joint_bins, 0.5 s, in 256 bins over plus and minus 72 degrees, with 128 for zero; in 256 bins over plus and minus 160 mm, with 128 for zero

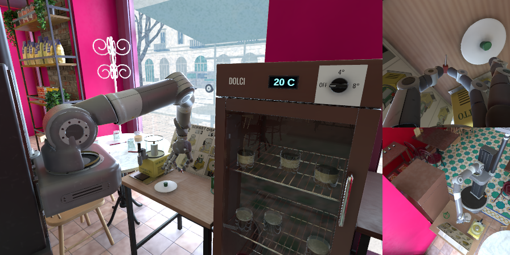R joints 1 74 45 75 -71 63 -120, 638 293 80, -3 4 -100, -93 36 4, 7, tips 0 -18 175, 30 100 174, 0 12 178, -30 103 173. Torso joints 800. Base. Camera -32 -650 639, 60 76 -26, 78 -62 -1

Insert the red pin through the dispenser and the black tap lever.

136 114 122 149 130 109 208 0 128 128 128 128 128 128 128 128 128 128 128 128 129 128 128 128
